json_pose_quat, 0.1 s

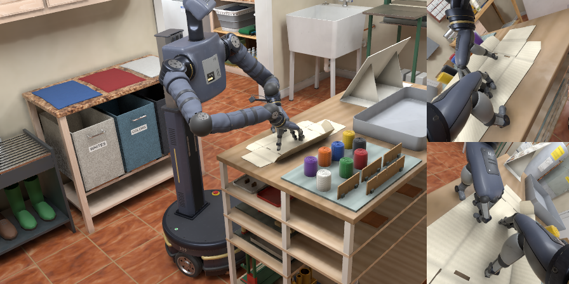R 505 -19 12, 4 2 -100, 29 96 3, 96, tips 9 -17 120, 19 105 124, 0 110 123, -13 108 121, -28 104 102. L 420 46 -1, 5 -5 -100, -71 70 -8, 29, tips 20 -15 107, 16 -75 108, 6 -43 74, -10 -40 67, -22 -39 60. Base. Camera 1311 -1675 973, -53 72 -45, 83 55 -9
{"right": {"position": [0.505, -0.019, 0.012], "rotation": [0.019, 0.147, 0.989, 0.013], "gripper": 0.096, "thumb": [0.009, -0.017, 0.120], "index": [0.019, 0.105, 0.124], "middle": [0.000, 0.110, 0.123], "ring": [-0.013, 0.108, 0.121], "little": [-0.028, 0.104, 0.102]}, "left": {"position": [0.420, 0.046, -0.001], "rotation": [0.015, -0.383, 0.923, -0.035], "gripper": 0.029, "thumb": [0.020, -0.015, 0.107], "index": [0.016, -0.075, 0.108], "middle": [0.006, -0.043, 0.074], "ring": [-0.010, -0.040, 0.067], "little": [-0.022, -0.039, 0.060]}, "base": [0.000, 0.000, 0.000]}

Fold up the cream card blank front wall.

{"right": {"position": [0.498, -0.023, -0.014], "rotation": [0.001, 0.138, 0.990, 0.004], "gripper": 0.095, "thumb": [0.015, -0.011, 0.123], "index": [0.021, 0.107, 0.124], "middle": [0.004, 0.107, 0.124], "little": [-0.028, 0.105, 0.102]}, "left": {"position": [0.429, 0.047, -0.003], "rotation": [0.017, -0.384, 0.922, -0.038], "gripper": 0.014, "thumb": [0.014, -0.020, 0.106], "little": [-0.021, -0.039, 0.060]}}
